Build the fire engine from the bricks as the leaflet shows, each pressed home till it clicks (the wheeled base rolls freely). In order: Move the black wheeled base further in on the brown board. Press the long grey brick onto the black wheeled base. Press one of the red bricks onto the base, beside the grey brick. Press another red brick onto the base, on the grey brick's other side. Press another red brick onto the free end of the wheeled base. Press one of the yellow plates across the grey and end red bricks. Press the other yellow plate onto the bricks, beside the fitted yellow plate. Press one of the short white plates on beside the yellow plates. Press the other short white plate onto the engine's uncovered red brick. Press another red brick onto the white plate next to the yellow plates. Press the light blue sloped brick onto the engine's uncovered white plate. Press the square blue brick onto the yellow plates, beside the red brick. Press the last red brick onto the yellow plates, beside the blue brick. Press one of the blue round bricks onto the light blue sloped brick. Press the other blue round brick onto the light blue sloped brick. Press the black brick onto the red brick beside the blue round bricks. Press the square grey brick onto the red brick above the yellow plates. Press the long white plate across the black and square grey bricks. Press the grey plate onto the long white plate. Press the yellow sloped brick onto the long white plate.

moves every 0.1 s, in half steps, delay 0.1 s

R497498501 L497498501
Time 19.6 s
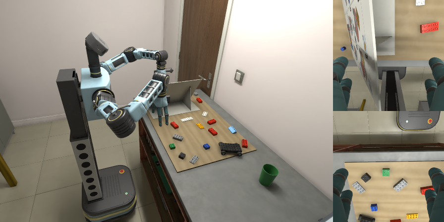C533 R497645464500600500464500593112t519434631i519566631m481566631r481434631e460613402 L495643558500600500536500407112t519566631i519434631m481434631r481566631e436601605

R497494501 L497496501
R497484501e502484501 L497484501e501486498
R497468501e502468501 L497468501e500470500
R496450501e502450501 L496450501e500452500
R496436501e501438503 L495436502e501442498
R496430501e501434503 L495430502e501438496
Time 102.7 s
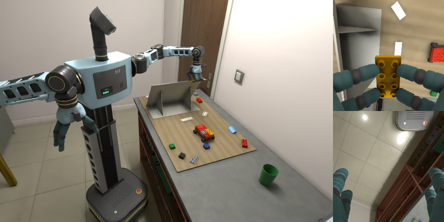C533 R426613379500600500564500577112t519434631i519566631m481566631r481434631e353580382 L556635561499600501543501410020t519518608i519481608m481482608r481518608e489592594

L535500333498560499500
L535500333498560499500
L537498334498558499500
L537498334498560499500
L535502333498560499500
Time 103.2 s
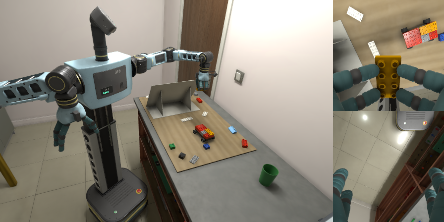C533 R426613379500600500564500577112t519434631i519566631m481566631r481434631e352580382 L563635532500600501509501400020t519518608i519481608m481482608r481518608e509593580

Re500500500 L534516337498560499500e580506381
L531540347498558499500e567506382
L527576377499558498500
L519612410499560498500
L510642449499560498500
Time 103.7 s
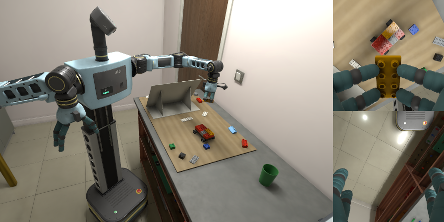C533 R426613379500600500564500577112t519434631i519566631m481566631r481434631e352580382 L571640498499600501466501406020t519518608i519481608m481482608r481518608e525595558

L505658476497560497500
L502666494496558499500
L499664502496560499500
L499652504499560498500
L499632504499556498500
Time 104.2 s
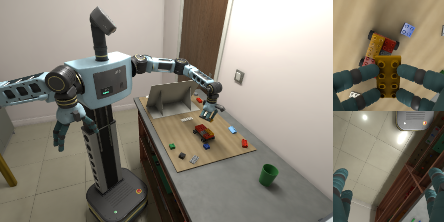C533 R425613379500600500564500577112t519434631i519566631m481566631r481434631e352580382 L572666491499600501435500424020t519518608i519481608m481482608r481518608e527603551

L499592504499542498500
hold
hold
hold
hold
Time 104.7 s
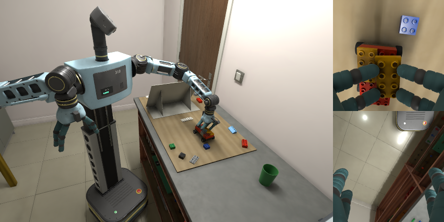C533 R426613379500600500564500577112t519434631i519566631m481566631r481434631e352580382 L572687491500600500415500447020t519518608i519481608m481482608r481518608e526609548

hold
hold
hold
L499500502
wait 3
L499516502500510500500
L499530504500518500500
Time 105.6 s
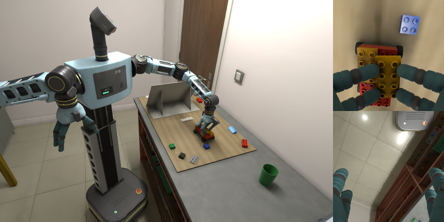C533 R425613379500600500564500577112t519434631i519566631m481566631r481434631e352580382 L572687491500600500415500447020t519518608i519481608m481482608r481518608e526609549

L499532504500518500500
hold
hold
hold
hold
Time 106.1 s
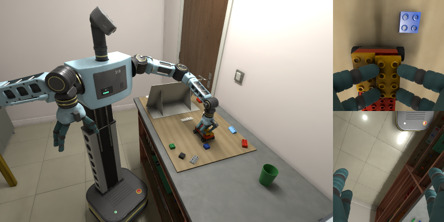C533 R426613379500600500564500577112t519434631i519566631m481566631r481434631e352580382 L572692492500600500411500454020t519518608i519481608m481482608r481518608e526611547

hold
L499504502t500497498r500498499
L499508502500502500500
L501510502
L499510502
L499506502
L499506502
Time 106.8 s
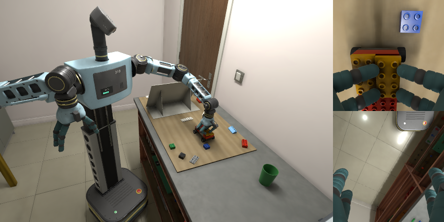C533 R426613379500600500564500577112t519434631i519566631m481566631r481434631e352580382 L573693492500600500411500455020t519517608i519481608m481482609r481518608e526611547

L499504502
L499506502
L499504502
L499502502
hold
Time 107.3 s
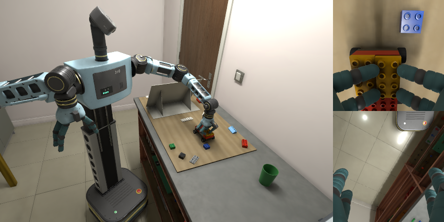C533 R425613379500600500564500577112t519434631i519566631m481566631r481434631e352580382 L573694492500600500411500455020t519518608i519481608m481482608r481518608e526612546

hold
hold
hold
L497496503
L497494503
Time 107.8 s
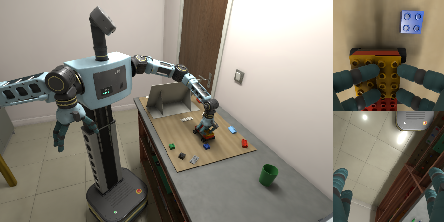C533 R425613379500600500564500577112t519434631i519566631m481566631r481434631e352580382 L573694492500600500411500455020t519518608i519481608m481482608r481518608e526612546

hold
L499498502
L499502502
hold
L498504501
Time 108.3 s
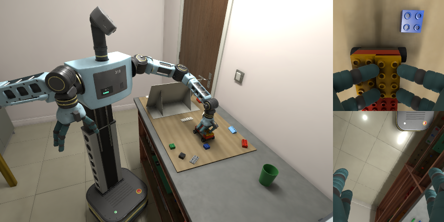C533 R426613379500600500564500577112t519434631i519566631m481566631r481434631e352580382 L573694492500600500411500455020t519517608i519481608m481482608r481518608e526611547

L498506501
hold
L499502502
hold
hold
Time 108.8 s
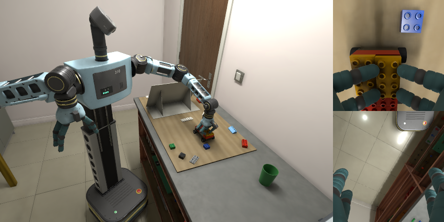C533 R425613379500600500564500577112t519434631i519566631m481566631r481434631e352580382 L573694492500600500411500455020t519518608i519481608m481482608r481518608e526612546

hold
hold
hold
L499500502t500498498i500502499m500502499r500499499
L499498502t500499500i500501500m500501500r500499500
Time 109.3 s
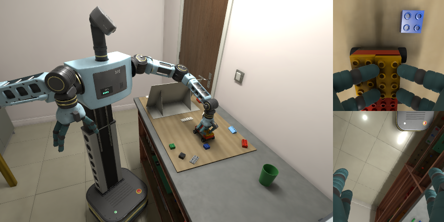C533 R425613379500600500564500577112t519434631i519566631m481566631r481434631e352580382 L573694492500600500411500455020t519518608i519481608m481482608r481518608e526612546

L499496502t500501500i500499500m500499500r500501500
L499492502t500503500i500496500m500496500r500503500
L499490502
L498488501t500504500i500498500r500503500
L498490501i500499501m500499501
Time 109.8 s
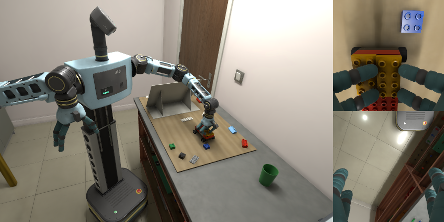C533 R426613379500600500564500577112t519434631i519566631m481566631r481434631e352580382 L573694492500600500411500455023t519519608i519480608m481480608r481519608e526611547

Lm500499501r500502501
hold
hold
hold
Lt500496500i500505500m500505500r500495500
hold
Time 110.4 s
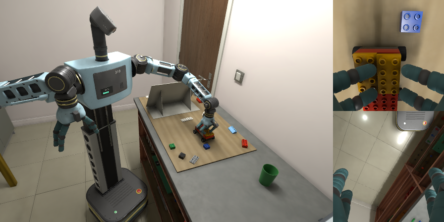C533 R426613379500600500564500577112t519434631i519566631m481566631r481434631e352580382 L573692492500600500411500455028t519522609i519478609m481478609r481522609e526611547

L498498501501498498500t500496500m500505500r500495500
Lt500496500i500505500m500505500r500495500
L498498499t500496500i500505500m500505500r500495500
L498498499500500500500t500496500m500505500r500495500
L498500499t500496500i500505500m500505500r500495500
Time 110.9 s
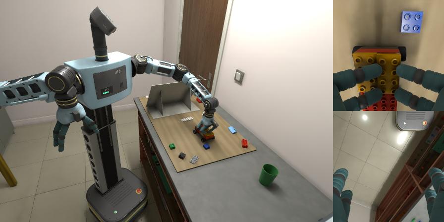C533 R425613379500600500564500577112t519434631i519566631m481566631r481434631e352580382 L573692492500600500411500455014t519516608i519485609m481485609r481515609e526611547

Lt500496500i500505500m500505500r500495500
L498506501t500496500i500505500m500505500r500495500
L499510502t500496500i500505500m500505500r500495500
L499518502t500496500i500505500m500505500r500495500
L500524500t500496501i500504501m500504501r500496501
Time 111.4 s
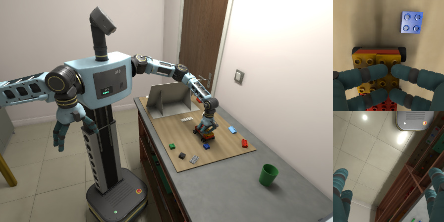C533 R425613379500600500564500577112t519434631i519566631m481566631r481434631e352580382 L573693492500600500411500455003t519511608i519491608m481491609r481509609e526611547

L501528502t500496501i500503501m500503501r500497501
L503532503t500496501
L503530505t500499499i500504497m500504497r500497498
Lt500495496i500511491m500511492r500490493
L502522507t500491492i500517485m500517485r500484487
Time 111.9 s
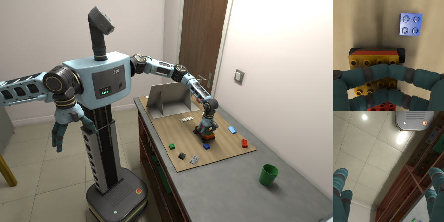C533 R424613379500600500564500577112t519434631i519566631m481566631r481434631e352580382 L573694491501600500411501455000t519506607i519495608m481494608r481505607e526612545

L502512507t500490493i500517485m500517485r500484487
L502506507m500517486
L500500506t500491494
L500494506
L500492506
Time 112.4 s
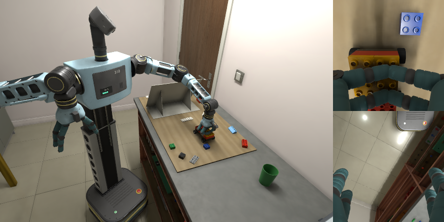C533 R425613379500600500564500577112t519434631i519566631m481566631r481434631e353580382 L573694491500600500411500455000t519506606i519496607m481496607r481505606e526612546

L500492506r500484487
L499492504
Lr500484486
Lm500517484
hold
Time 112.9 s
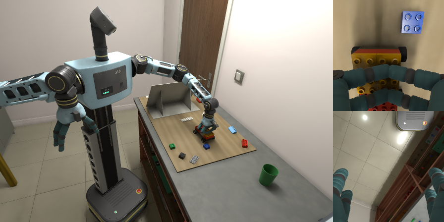C533 R426613379500600500564500577112t519434631i519566631m481566631r481434631e352580382 L573693492500600500411500455000t519506606i519496608m481495608r481505607e526611547

hold
L498486501m500516484
L498474506500496500500t500498498i500507492m500508491r500492493
L503472532500480500500t500512504i500489502m500490501r500510502
L509480563500460500500t500523506i500476505m500477504r500523505
L515490602500430500500i500475505m500477504r500524505
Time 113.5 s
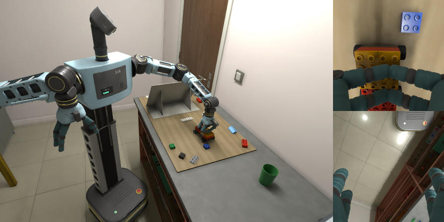C533 R426613379500600500564500577112t519434631i519566631m481566631r481434631e352580382 L573690493500600500412500453000t519508607i519495607m481494608r481506607e526610548

L520494628500408500500m500482503
L524496648500392500500i500491501
L525496659500386500500r500503500
L524494663500384500500m500499500r500501500
L524494663500384500500
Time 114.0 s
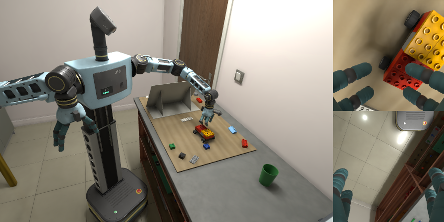C533 R426613379500600500564500577112t519434631i519566631m481566631r481434631e352580382 L577689516500600500453500412040t519528612i519472612m481472612r481528612e522607562

L526492663500382500500i500499500
L524494663500382500500t500499500i500501500r500500501
L527498662501382498500t500499500r500500501
L524508657502384499500t500499500r500500501
L521526639502384501500t500501500r500500499
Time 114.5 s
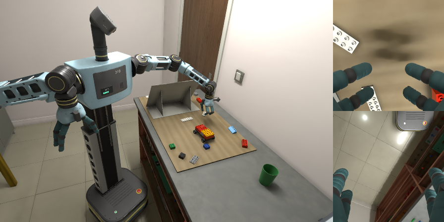C533 R426613379500600500564500577112t519434631i519566631m481566631r481434631e352580382 L583688548500600499530499405039t519528612i519472612m481472612r481528612e516603571

L517546615502386501500t500501500r500500499
L511560578500400500500
L505560547502418499500e519534464
L502544521502446499500
hold
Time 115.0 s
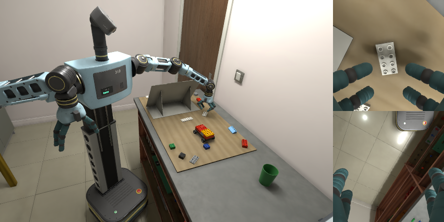C533 R426613379500600500564500577112t519434631i519566631m481566631r481434631e352580382 L586697569499600499586500449039t519528612i519473612m481472612r481528612e517608568

Li500499500
hold
L496500499
hold
hold
L500522500t500497497i500503497m500503497r500497497
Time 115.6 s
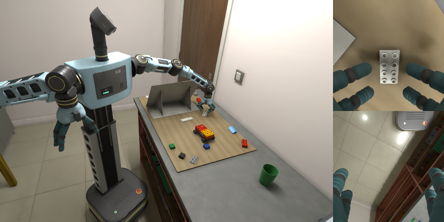C533 R426613379500600500564500577112t519434631i519566631m481566631r481434631e352580382 L586700570500600500592500460040t519528612i519472612m481472612r481528612e518609566

L501542498
L501550498
L498542499501502498500t500496499i500503499m500504499r500496499
L498526501t500495500i500504500m500505500r500495500
Li500504500m500505500r500495500
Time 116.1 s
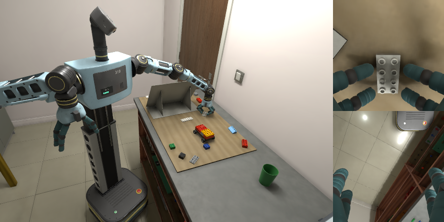C533 R426613379500600500564500577112t519434631i519566631m481566631r481434631e352580382 L587706570500600500592500460034t519525609i519475610m481475609r481525609e520615561

Lt500495500i500506500m500505500r500495500
Lt500495500i500506500m500503500r500495500
Lt500499500i500501500m500501500r500499500
Lt500499498i500502498m500503498r500497498
Lt500498498i500504497m500504497r500496497
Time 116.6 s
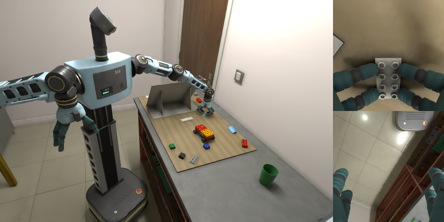C533 R425613379500600500564500577112t519434631i519566631m481566631r481434631e352580382 L587708570501600500591500459023t519519610i519480610m481480609r481519609e520616560

Lt500498498i500504497
Lt500498499i500504498m500504499
hold
L498496499
L498488499
L498480499
L498472499
L498462501
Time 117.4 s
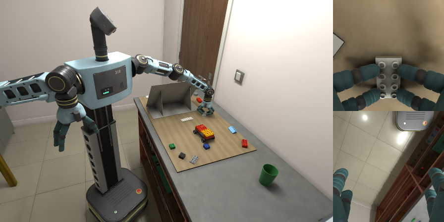C533 R426613379500600500564500577112t519434631i519566631m481566631r481434631e352580382 L587707570500600500591500459020t519518608i519482608m481482608r481518608e520615561

L496452499
L493438490498506499500
L489428472498514501500
L480430438499524502500
L472440402500534500500
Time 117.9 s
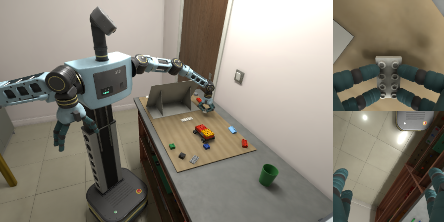C533 R426613379500600500564500577112t519434631i519566631m481566631r481434631e352580382 L586698569501600500590500457020t519518608i519482608m481482609r481518608e518607568

L466458372500538500500
L461476354500540500500
L459488343500540500500
L458496342499542502500i500502499m500504497
L458498342498542501500
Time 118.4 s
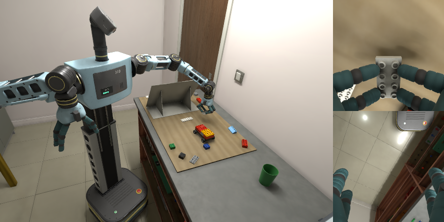C533 R426613379500600500564500577112t519434631i519566631m481566631r481434631e352580382 L581690549500600501579500439020t519518608i519482608m481482609r481518608e516602572

L459498345498542501500
L461500354498542499500
L464502369500540500500
L470508394500534500500
L477510421498528499500e521512456
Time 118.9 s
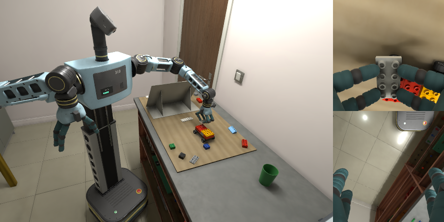C533 R426613379500600500564500577112t519434631i519566631m481566631r481434631e352580382 L573690516500600501556500417020t519518608i519482608m481482608r481518608e521606564

L483510449498518499500
hold
hold
hold
hold
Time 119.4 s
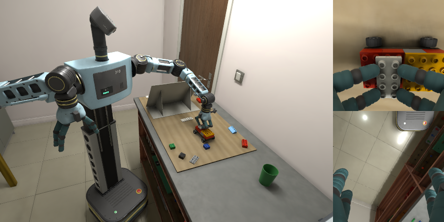C533 R426613379500600500564500577112t519434631i519566631m481566631r481434631e352580382 L570692505500600500546500411020t519518608i519482608m481482608r481518608e523607558

hold
L501504498
L504510495501502502500
L504512493
L504510495
L499508496
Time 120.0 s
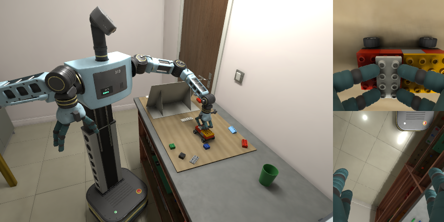C533 R425613379500600500564500577112t519434631i519566631m481566631r481434631e352580382 L571693505500600500545501411020t519518608i519482608m481482608r481518608e524608557

hold
L498504501
L498506501
L498504501
L500502500
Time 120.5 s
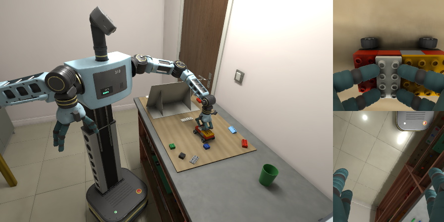C533 R425613379500600500564500577112t519434631i519566631m481566631r481434631e352580382 L571694504499600501545501411020t519518608i519482608m481482608r481518608e524609556

hold
hold
L498502501
hold
hold
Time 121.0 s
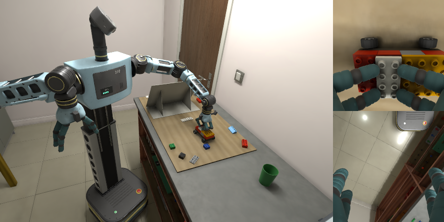C533 R425613379500600500564500577112t519434631i519566631m481566631r481434631e352580382 L571694504500600501545501411020t519518608i519482608m481482608r481518608e524609556

hold
hold
hold
hold
L499498502
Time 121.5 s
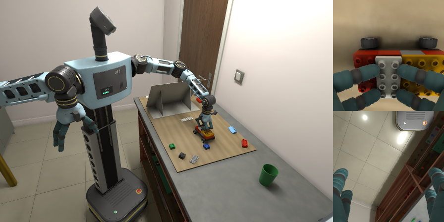C533 R425613379500600500564500577112t519434631i519566631m481566631r481434631e352580382 L571694504500600501545501411020t519518608i519482608m481482608r481518608e524609556

L499494502
hold
L500498500
L499502498
L499504498
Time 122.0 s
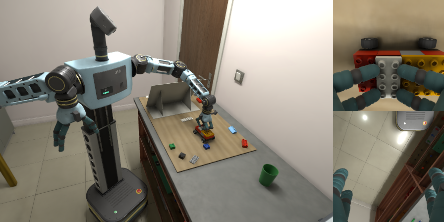C533 R426613379500600500564500577112t519434631i519566631m481566631r481434631e352580382 L571694504499600501545501411020t519518608i519482608m481482608r481518608e524609556

L498504499i500501500m500505497r500497499
L498506501
L498504501
L498502501
hold
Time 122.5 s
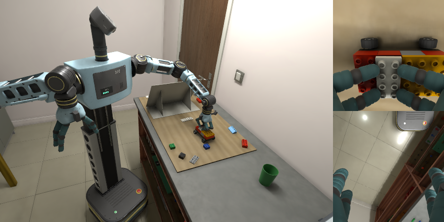C533 R425613379500600500564500577112t519434631i519566631m481566631r481434631e352580382 L571694504500600501545501411020t519518608i519482608m481482608r481518608e524609555

hold
L498498501
L498494501
hold
L501498498
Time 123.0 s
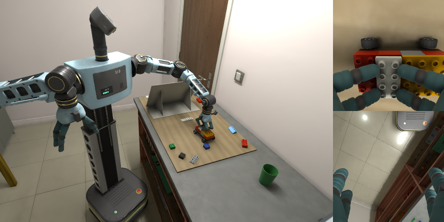C533 R425613379500600500564500577112t519434631i519566631m481566631r481434631e352580382 L571694504499600501545501411020t519518608i519482608m481482608r481518608e524609555

hold
L499504498
L498506499
L498506501
hold
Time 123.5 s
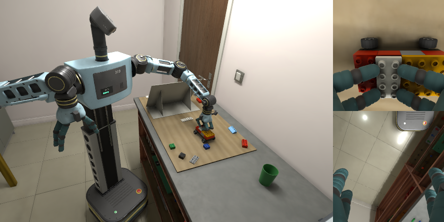C533 R425613379500600500564500577112t519434631i519566631m481566631r481434631e352580382 L572694503499600501545501411020t519518608i519482608m481482608r481518608e524609555

L498502501
hold
hold
hold
hold
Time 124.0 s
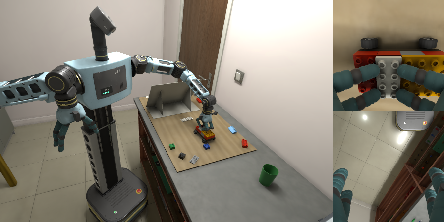C533 R425613379500600500564500577112t519434631i519566631m481566631r481434631e352580382 L572694503499600501545501411020t519518608i519482608m481482608r481518608e524609555

hold
L498498501
L498494501
L500494500
L501498498
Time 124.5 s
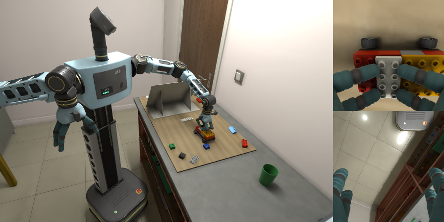C533 R426613379500600500564500577112t519434631i519566631m481566631r481434631e352580382 L572694503499600501545501411020t519518608i519482608m481482608r481518608e524609555

hold
L498504499
L498504501
L498506501
L498504501
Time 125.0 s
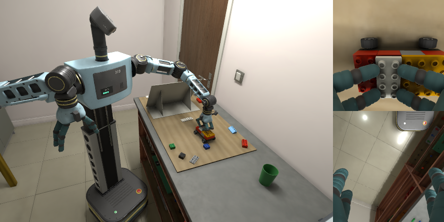C533 R425613379500600500564500577112t519434631i519566631m481566631r481434631e352580382 L572694503499600501545501411020t519518608i519482608m481482608r481518608e524609555

L498502501
hold
hold
hold
hold
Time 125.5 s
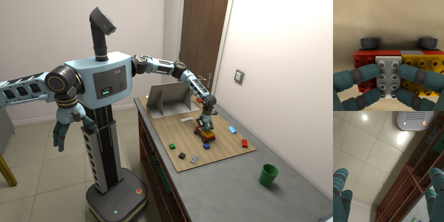C533 R425613379500600500564500577112t519434631i519566631m481566631r481434631e352580382 L572694503499600500545501411020t519518608i519482608m481482608r481518608e524609555

L499498502
L499494502
L500494500
L501498498
L499502498
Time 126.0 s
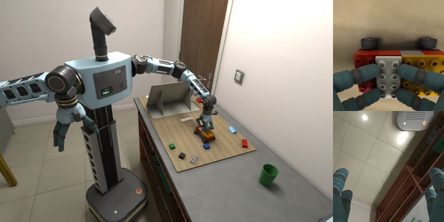C533 R426613379500600500564500577112t519434631i519566631m481566631r481434631e352580382 L572694503499600501545501411020t519518608i519482608m481482608r481518608e524609555

L498504499
L498504501
L498506501
L498504501
L498502501
